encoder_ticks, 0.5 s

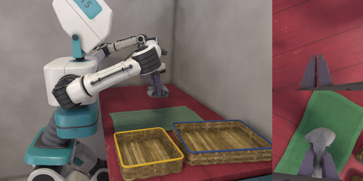R joints 114 13 -90 90 -75 88 -125, 453 18 150, 17 8 -98, 39 -92 0, 17. L joints 123 65 -102 95 105 -106 23, 434 388 152, 0 0 -100, -12 -99 0, 5. Torso joints 201. Base. Camera 196 -957 474, 14 94 -30, 99 -14 0
3347,2192,1019,3072,1194,3054,627,17,3443,2792,885,3127,3240,839,2313,5,201,0,0,2048

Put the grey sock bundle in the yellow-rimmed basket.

3385,2419,1016,3306,1213,3074,732,9,3443,2792,885,3127,3240,838,2314,8,201,0,0,2048
